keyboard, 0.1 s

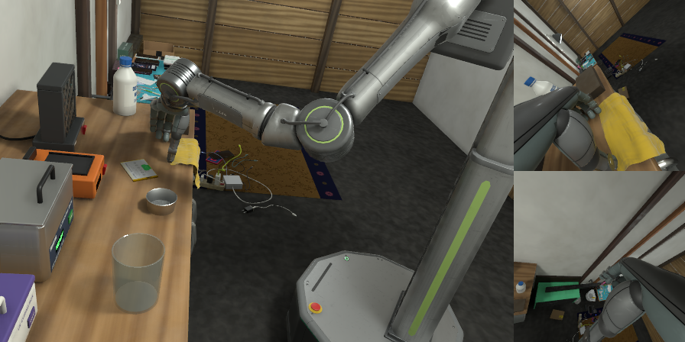R 52 -360 1465, 0 100 0, -87 0 50, 114, tips 18 -13 147, 25 124 148, 5 125 149, -15 125 145, -33 123 122. L -130 548 1017, -10 99 -1, 16 1 -99, 85, tips 18 -3 148, 25 -107 149, 5 -105 149, -15 -105 145, -33 -106 129. Camera 1365, 8 50 86, 99 -17 0

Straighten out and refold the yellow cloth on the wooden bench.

L> a9 x4 thumb 1 -6 0 index 0 4 0 ring 0 2 0
